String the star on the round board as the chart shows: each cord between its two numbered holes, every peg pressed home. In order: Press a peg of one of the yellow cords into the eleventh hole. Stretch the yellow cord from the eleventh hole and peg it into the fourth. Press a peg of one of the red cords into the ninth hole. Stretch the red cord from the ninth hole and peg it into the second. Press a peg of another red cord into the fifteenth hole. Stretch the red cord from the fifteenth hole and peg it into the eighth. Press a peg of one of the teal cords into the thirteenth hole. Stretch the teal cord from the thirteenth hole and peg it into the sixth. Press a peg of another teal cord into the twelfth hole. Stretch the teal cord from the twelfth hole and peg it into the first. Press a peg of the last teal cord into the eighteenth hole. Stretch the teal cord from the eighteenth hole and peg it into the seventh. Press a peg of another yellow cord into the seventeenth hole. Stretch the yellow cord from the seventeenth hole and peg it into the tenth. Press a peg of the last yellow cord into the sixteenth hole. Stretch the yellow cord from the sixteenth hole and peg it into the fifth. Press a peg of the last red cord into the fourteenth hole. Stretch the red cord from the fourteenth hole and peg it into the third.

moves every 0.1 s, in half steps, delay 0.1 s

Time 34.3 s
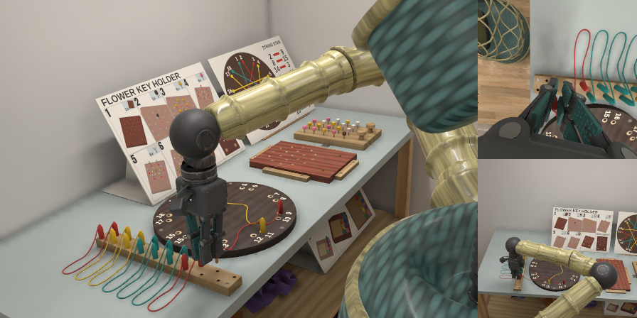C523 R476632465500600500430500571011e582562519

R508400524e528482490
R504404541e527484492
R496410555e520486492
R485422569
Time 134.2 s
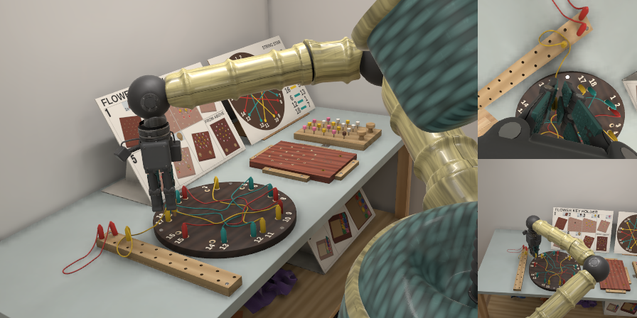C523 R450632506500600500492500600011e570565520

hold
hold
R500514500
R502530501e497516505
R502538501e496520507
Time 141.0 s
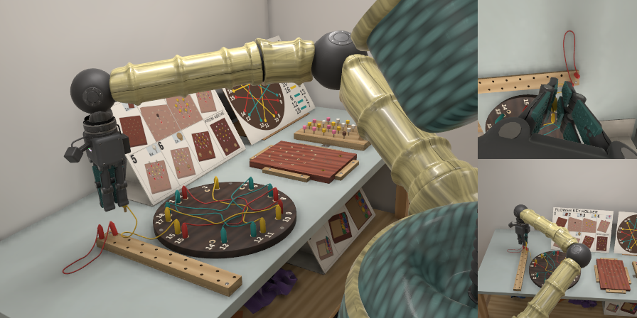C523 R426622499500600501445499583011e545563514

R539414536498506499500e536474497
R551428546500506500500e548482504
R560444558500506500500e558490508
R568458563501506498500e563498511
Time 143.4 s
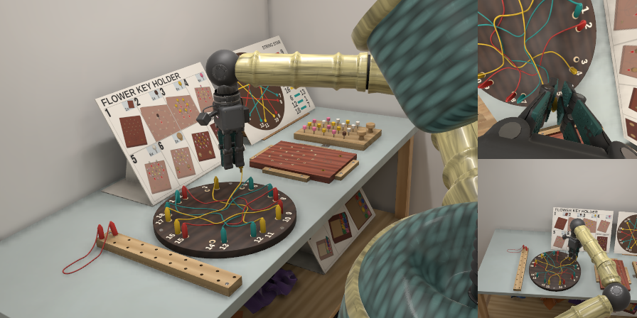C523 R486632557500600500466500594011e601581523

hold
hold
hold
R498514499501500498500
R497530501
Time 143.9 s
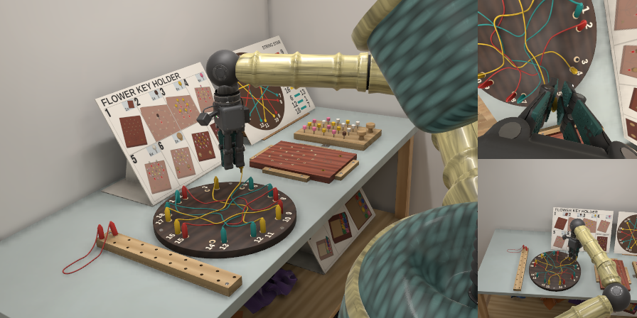C523 R486632557500600500466500594011e601581523

R497540501
R498538499
R501530498
R499522497
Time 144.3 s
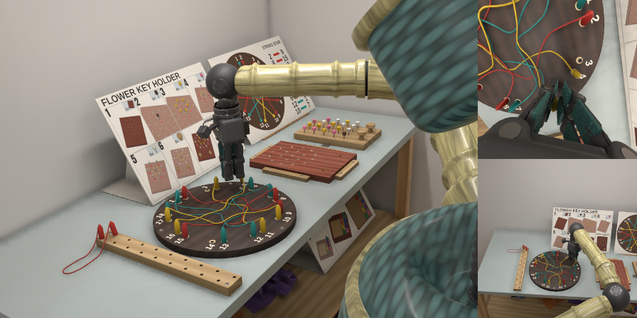C523 R486641558501600500466500594011e601583524

R498520499
R500520500
R500520500e501512503
R500522500e501512503
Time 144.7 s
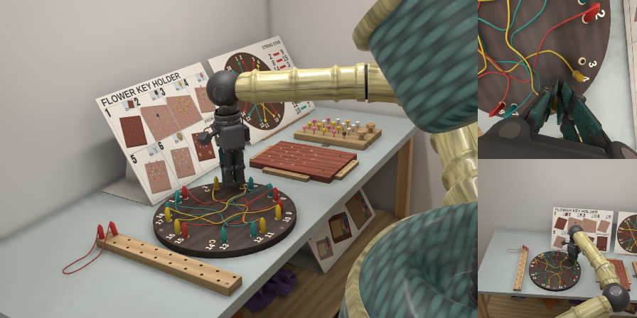C523 R486644557501600500466500594011e601584524

R500520500e501512503
R500520500e503512502
R500514500e502504501
R500512500e503502499
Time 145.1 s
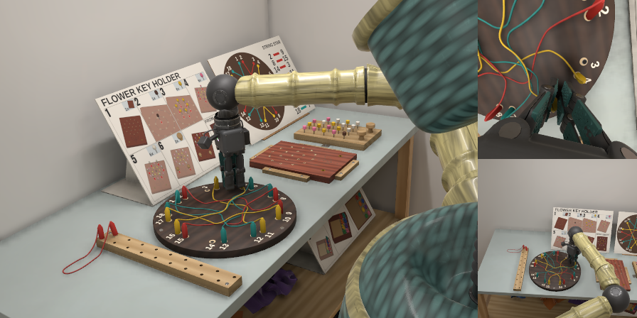C523 R486646557501600501466500594011e601585525

R500506500e503502499
R500500500e503500499
Re502502501
hold
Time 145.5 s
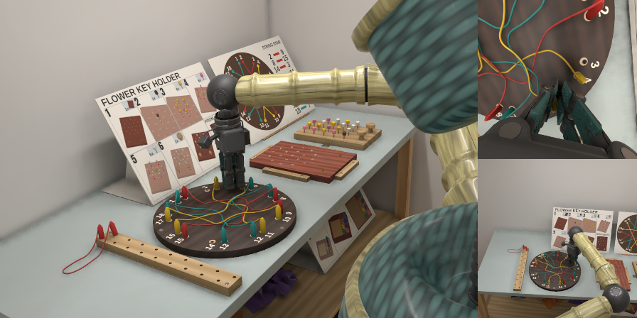C523 R486646557501600500466500594011e601585525

hold
hold
R500500500502500501511
hold
hold
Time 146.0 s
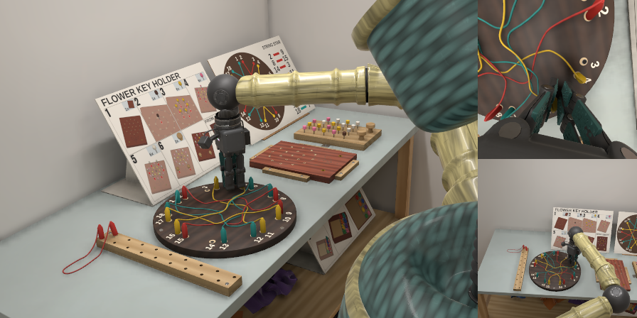C523 R486646557501600501466500594022e601585525

hold
R498484499
R498464499
R491444492
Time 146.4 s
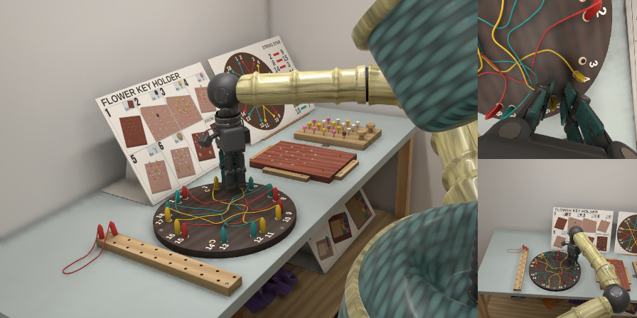C523 R486644558500600501466499594022e601585524

R478432483500498500500
R456440468501494498500e461470498
R434466451499494497500e444478501
R420490443500492500500
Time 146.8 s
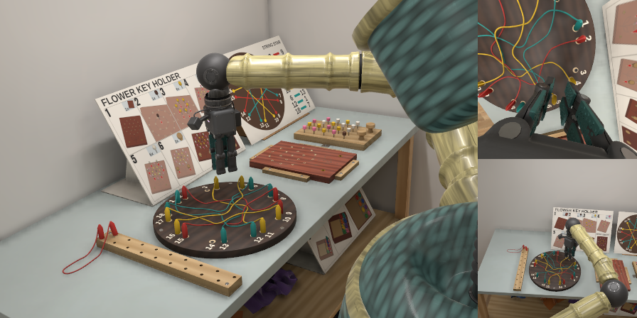C523 R479632552501600501464499593022e597579524

R417502441500492500500
R418504440500492500500
R415504440499492502500e428482495
R417504441499492502500e428490495
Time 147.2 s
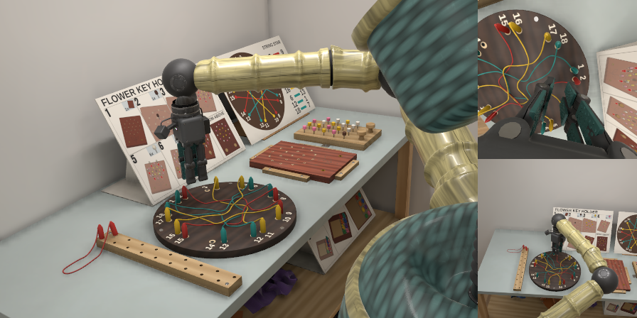C523 R461632540501600501458500591022e582574523

R419506441499492502500e425490493
R418504440501492503500e425488490
R418504440502492501500e422488486
R418506440500492500500e419492484
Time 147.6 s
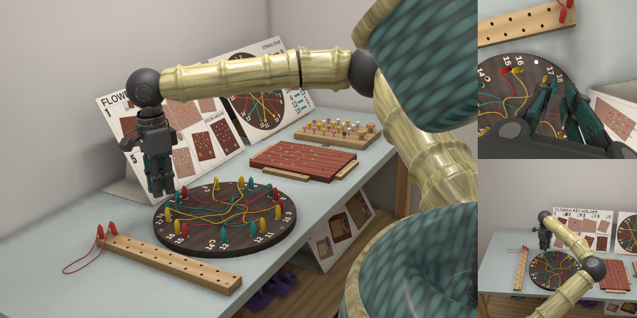C523 R441633525501600501452500588022e561571521

R418506440499492502500e420494482
R418504440499492502500e422494479
R418502440501492503500e422496476
R422504445502494501500e423498475
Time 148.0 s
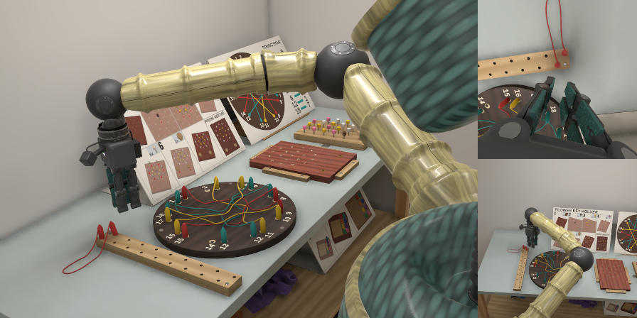C523 R423634512500600500447500585022e543569516

R430506450500494500500e430500475
R445504460499494502500e447500479
R464502471e466502486
R480500484
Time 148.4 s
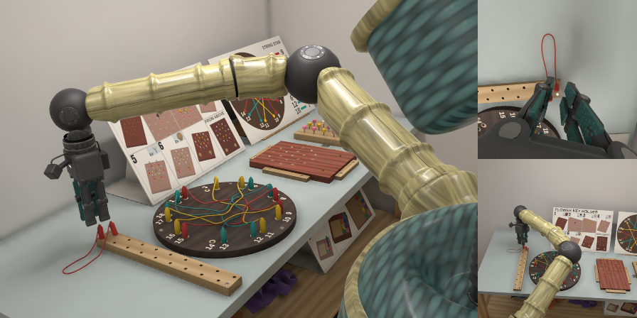C523 R411635503501600500444500583022e530569511

R490500493
R497500498
hold
R500498500500498500500
hold
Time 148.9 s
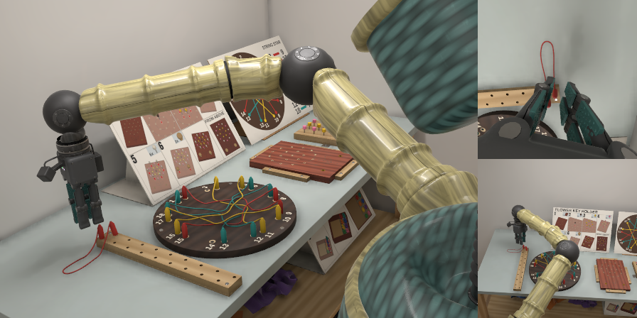C523 R409635502500600500444500583022e529569511

hold
hold
R500522500
R500542500
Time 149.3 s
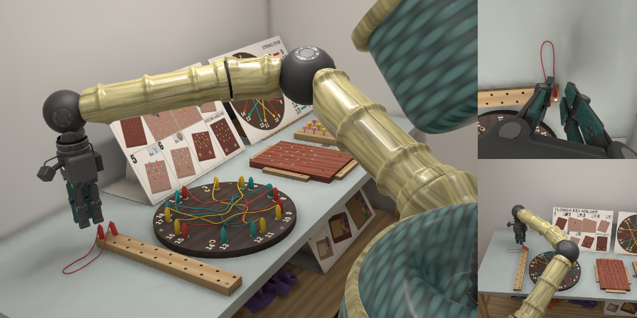C523 R409636502500600500443500582022e529569511

R500544500
R500530500e501514506
R499518497e501514506
R499512497
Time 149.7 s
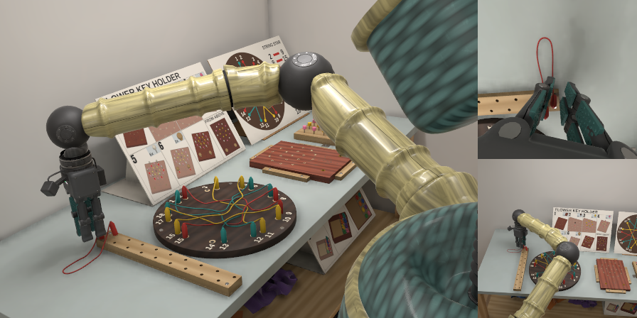C523 R409644502500600500443500582022e528573512

hold
R501500498
R501498498502500501478
hold
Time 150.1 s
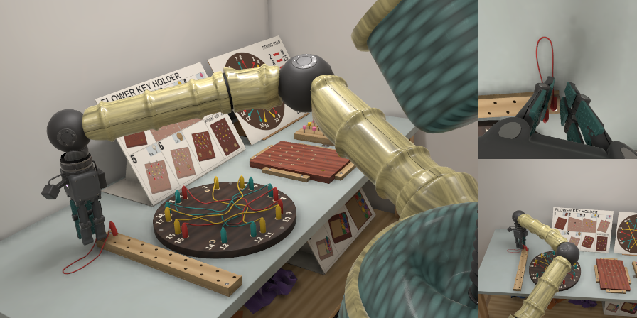C523 R409645502500600500443500582022e528574512

hold
hold
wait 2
R498484499
R498468499
